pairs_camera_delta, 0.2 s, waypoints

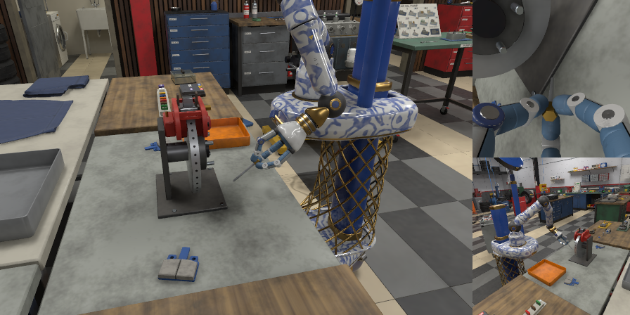R 60 9 958, -79 61 11, 58 67 47, 6, tips 0 -12 146, 9 5 146, -10 6 146. Base. Camera 1318, -1 -89 -46

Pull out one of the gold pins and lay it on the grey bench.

position x=-3 y=+25 z=+10 rotation rx=+0.0 ry=+0.4 rz=-1.8 grip=-6 thumb thumb_x=+0 thumb_y=+13 thumb_z=-7 index index_x=-17 index_y=-7 index_z=-10 middle middle_x=+14 middle_y=-11 middle_z=-10
